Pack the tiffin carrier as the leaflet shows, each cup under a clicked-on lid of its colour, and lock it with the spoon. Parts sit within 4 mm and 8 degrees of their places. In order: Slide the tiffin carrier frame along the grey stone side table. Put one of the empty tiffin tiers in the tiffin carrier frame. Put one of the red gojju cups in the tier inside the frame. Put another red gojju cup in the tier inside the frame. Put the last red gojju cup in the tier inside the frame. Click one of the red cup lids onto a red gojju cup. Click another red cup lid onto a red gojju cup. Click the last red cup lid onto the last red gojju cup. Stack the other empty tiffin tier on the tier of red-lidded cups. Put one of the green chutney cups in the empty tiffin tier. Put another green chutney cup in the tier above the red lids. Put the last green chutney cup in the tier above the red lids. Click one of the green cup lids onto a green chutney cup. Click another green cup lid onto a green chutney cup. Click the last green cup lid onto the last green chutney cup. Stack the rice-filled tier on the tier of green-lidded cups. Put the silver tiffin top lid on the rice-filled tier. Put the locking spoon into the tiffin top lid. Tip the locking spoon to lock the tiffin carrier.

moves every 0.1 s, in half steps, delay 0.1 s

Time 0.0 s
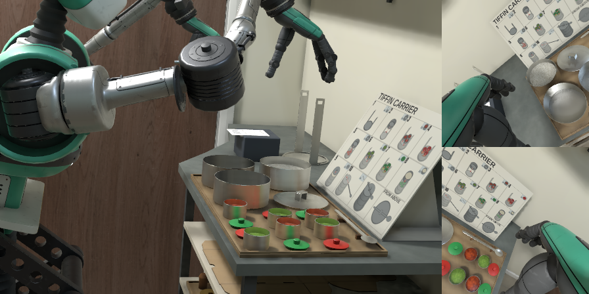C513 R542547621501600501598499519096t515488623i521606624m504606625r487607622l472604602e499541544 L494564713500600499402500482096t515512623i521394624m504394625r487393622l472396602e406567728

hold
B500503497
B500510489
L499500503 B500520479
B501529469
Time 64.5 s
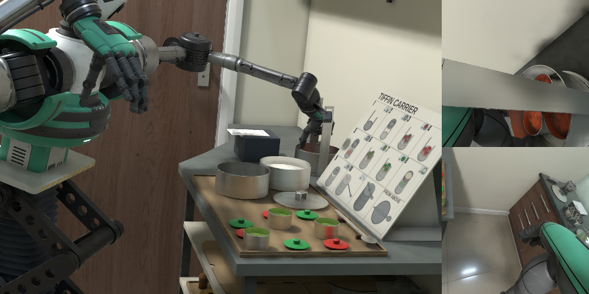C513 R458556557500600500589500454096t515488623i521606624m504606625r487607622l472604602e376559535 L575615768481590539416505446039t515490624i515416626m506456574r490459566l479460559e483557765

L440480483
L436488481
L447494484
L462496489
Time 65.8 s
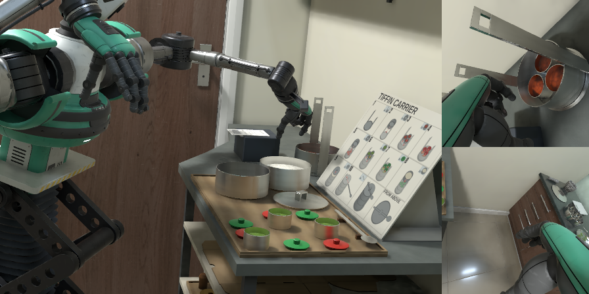C513 R458556557500600500589500455096t515488623i521606624m504606625r487607622l472604602e376559535 L558610763480590539416505446049t515496625i515408626m506456574r490460566l478461560e472559773

Lt500513498
hold
hold
hold
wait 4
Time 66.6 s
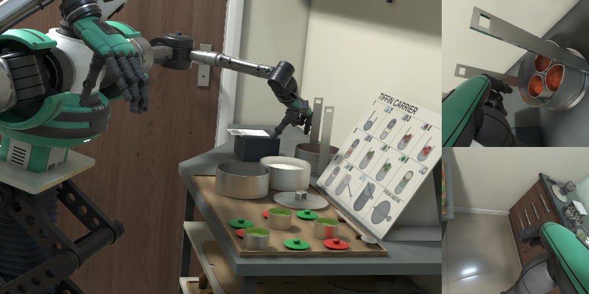C513 R458556557500600500589500454096t515488623i521606624m504606625r487607622l472604602e376559535 L558610763480590539416505446071t515512623i515395624m506456574r490460566l478461560e472559773

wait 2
L494504473501504502500t500492501i500508501
L490506441503508501500t500487501i500514501
L487506416505510502500t500486500i500515497e530488483
L485506403506510503500t500488495i500513490e542482472
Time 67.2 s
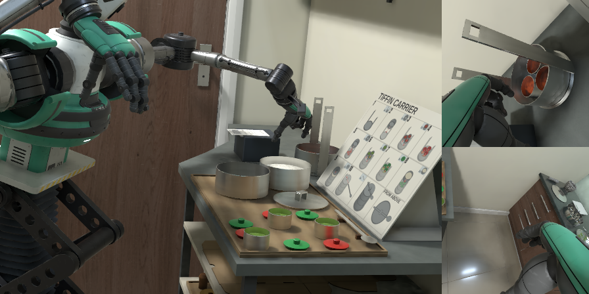C513 R458556558500600500589500454096t515488623i521606624m504606625r487607622l472604602e376559535 L557611755481589541414505449056t515502624i515406625m506456574r490460566l478461560e473559772

L484504397506510506500t500489488i501513483e546482467
L483506395506512506500t501488484i502511487e549484461
L484502394506512503500t501491487i502510493
L484500397506512503500t501489493i501510499
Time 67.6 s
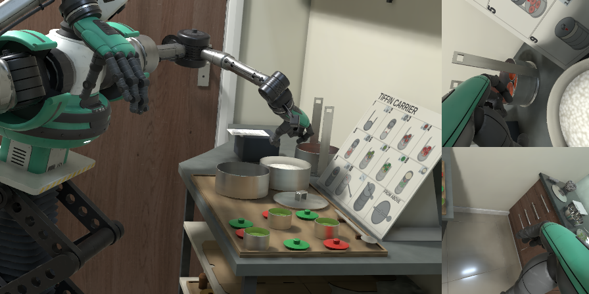C513 R458556557500600500589500454096t515488623i521606624m504606625r487607622l472604602e376559535 L553612733483587547410505457031t516486611i516423609m506456574r490460566l478461560e483555765

L483500395506512506500t501490497i500506499
L484498394506512506500t500495499i500505499e552484437
L484500397507512505500t500499500e549484432
L484498397507512505500i500502500e546490426
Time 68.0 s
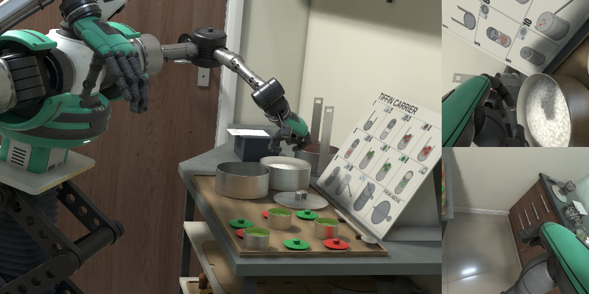C513 R458556557500600500589500454096t515488623i521606624m504606625r487607622l472604602e376559535 L549612710485583553406504466018t517477606i517432607m506456574r490460566l478461560e494552753

L483500395506512506500t500499500e544492418
L483502395505514504500t501496500e537476411
L483500395506514503500t500498499i500502499r500500499e529462401
L483498395506512503500t500498500i500501500r500500499e520458397
